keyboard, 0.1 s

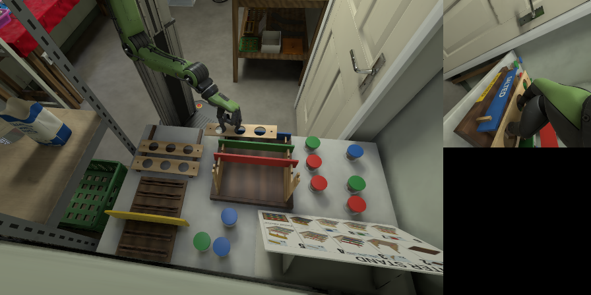R -6 640 467, 1 84 -54, 98 -12 -17, 13, tips 15 28 124, 15 69 125, 6 44 66, -10 38 58. Base. Camera 741, -5 85 52, 100 6 0

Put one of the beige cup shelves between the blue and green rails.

> d15 f3 s7 i1 q1 j2 x13
